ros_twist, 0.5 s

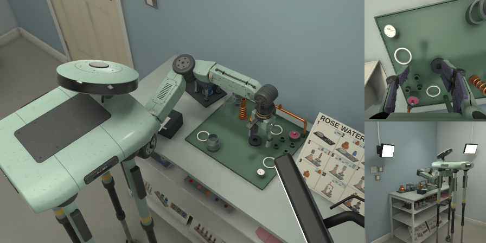R 647 -264 102, 0 1 -100, 8 100 0, 74. Base. Camera -257 -909 1442, 41 53 -75, 74 -67 -7

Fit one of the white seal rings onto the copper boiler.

twist: {linear: {x: -0.032, y: -0.133, z: -0.088}, angular: {x: 0.00, y: 0.00, z: 0.00}}
gripper: {position: 0.074}
cmd_vel: {linear: {x: 0.000, y: 0.000}, angular: {z: 0.000}}
